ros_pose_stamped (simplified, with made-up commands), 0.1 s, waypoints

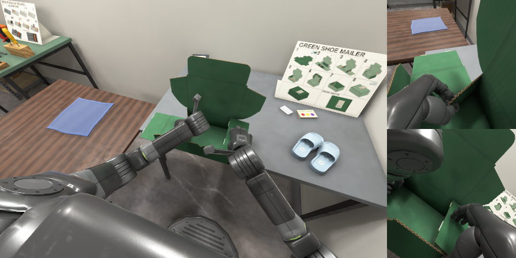R 436 6 93, 27 8 -96, 95 11 28, 86, tips 15 -5 124, 21 97 125, 4 96 125, -13 97 121, -27 96 106. L 501 217 36, 53 -13 -83, 11 -97 22, 0, tips 20 -44 123, 20 -57 125, 5 -56 125, -12 -46 119, -28 -53 109. Base. Head 20 51. Camera 70 27 624, 57 22 -79, 35 -94 -1
right_pose: {position: {x: 0.4365, y: 0.0059, z: 0.0932}, orientation: {x: 0.655, y: 0.742, z: 0.121, w: 0.076}}
right_gripper: {position: 0.0863}
right_thumb: {thumb_x: 0.0154, thumb_y: -0.0048, thumb_z: 0.1239}
right_index: {index_x: 0.0213, index_y: 0.0967, index_z: 0.1253}
right_middle: {middle_x: 0.0042, middle_y: 0.0964, middle_z: 0.1253}
right_ring: {ring_x: -0.0127, ring_y: 0.0972, ring_z: 0.1214}
right_little: {little_x: -0.0272, little_y: 0.0962, little_z: 0.1064}
left_pose: {position: {x: 0.5010, y: 0.2167, z: 0.0359}, orientation: {x: 0.954, y: 0.083, z: 0.272, w: 0.093}}
left_gripper: {position: 0.0000}
left_thumb: {thumb_x: 0.0199, thumb_y: -0.0436, thumb_z: 0.1225}
left_index: {index_x: 0.0198, index_y: -0.0567, index_z: 0.1249}
left_middle: {middle_x: 0.0054, middle_y: -0.0559, middle_z: 0.1249}
left_ring: {ring_x: -0.0118, ring_y: -0.0460, ring_z: 0.1190}
left_little: {little_x: -0.0278, little_y: -0.0528, little_z: 0.1091}
base: {forward: 0.0000, left: 0.0000, turn_left: 0.000}
head: {pan: 0.358, tilt: 0.888}

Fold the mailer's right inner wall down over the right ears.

right_pose: {position: {x: 0.4382, y: 0.0060, z: 0.0804}, orientation: {x: 0.658, y: 0.745, z: 0.094, w: 0.053}}
right_gripper: {position: 0.0832}
right_thumb: {thumb_x: 0.0146, thumb_y: -0.0014, thumb_z: 0.1242}
right_index: {index_x: 0.0206, index_y: 0.0968, index_z: 0.1253}
right_middle: {middle_x: 0.0044, middle_y: 0.0965, middle_z: 0.1258}
right_ring: {ring_x: -0.0121, ring_y: 0.0970, ring_z: 0.1220}
right_little: {little_x: -0.0275, little_y: 0.0979, little_z: 0.1062}
left_pose: {position: {x: 0.4993, y: 0.2144, z: 0.0253}, orientation: {x: 0.957, y: 0.077, z: 0.261, w: 0.103}}
left_thumb: {thumb_x: 0.0212, thumb_y: -0.0799, thumb_z: 0.0998}
left_index: {index_x: 0.0196, index_y: -0.0337, index_z: 0.1138}
left_middle: {middle_x: 0.0052, middle_y: -0.0434, middle_z: 0.1188}
left_ring: {ring_x: -0.0121, ring_y: -0.0462, ring_z: 0.1190}
left_little: {little_x: -0.0277, little_y: -0.0528, little_z: 0.1091}
head: {pan: 0.360, tilt: 0.886}
